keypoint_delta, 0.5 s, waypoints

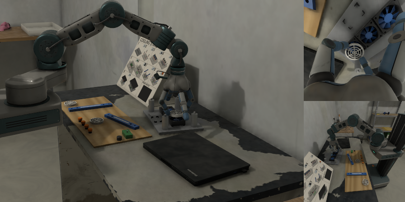R 106 569 1576, 0 100 0, 97 0 25, 52, tips 0 -35 158, 124 0 138, 0 36 158, -124 0 138. Base. Camera 641, 0 32 95, 100 -1 0

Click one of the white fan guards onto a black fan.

R500514500515500504486499496t500508497i500500500m500485495r500500500 B500500500
